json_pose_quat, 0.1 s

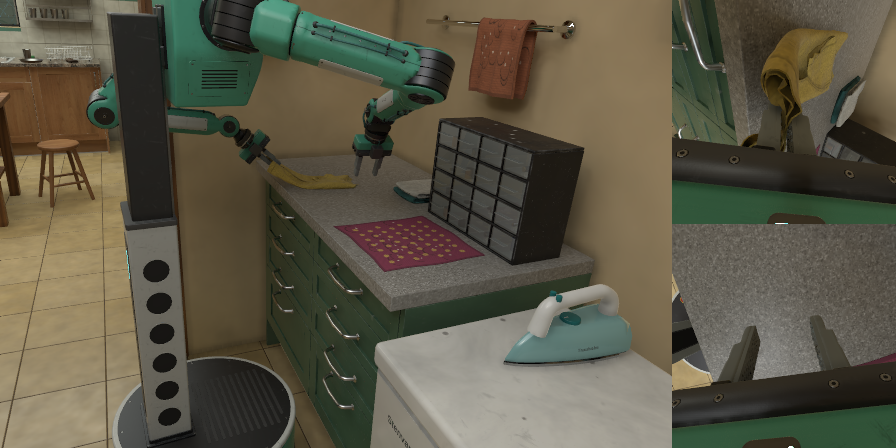R 518 -15 1039, 1 34 -94, 99 -13 -4, 51. L 335 302 990, 75 -15 -64, 63 -14 77, 7. Base. Camera -233 -1357 1485, 41 83 -38, 91 -42 5
{"right": {"position": [0.518, -0.015, 1.039], "rotation": [0.128, -0.744, -0.645, -0.118], "gripper": 0.051}, "left": {"position": [0.335, 0.302, 0.990], "rotation": [0.326, 0.703, 0.571, 0.272], "gripper": 0.007}, "base": [0.000, 0.000, 0.000]}

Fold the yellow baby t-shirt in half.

{"left": {"position": [0.343, 0.301, 1.006], "rotation": [0.280, 0.723, 0.586, 0.234], "gripper": 0.008}}
